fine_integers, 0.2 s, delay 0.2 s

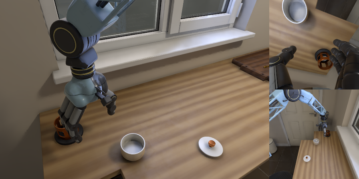R 829 -202 118, 1 0 -100, 60 80 0, 113, tips 0 -70 176, 30 67 178, 0 67 179, -30 67 178. Base. Camera 624 139 522, 16 -78 -60, -98 -20 1
82852,-20188,11771,9909,29746,42,11317,0,-6954,17586,3034,6733,17819,0,6693,17866,-3034,6701,17847,0,0,0

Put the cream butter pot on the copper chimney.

73420,-19344,10534,9939,29833,49,11410,0,-7013,17576,3034,6774,17815,0,6657,17855,-3034,6742,17842,-3,0,0
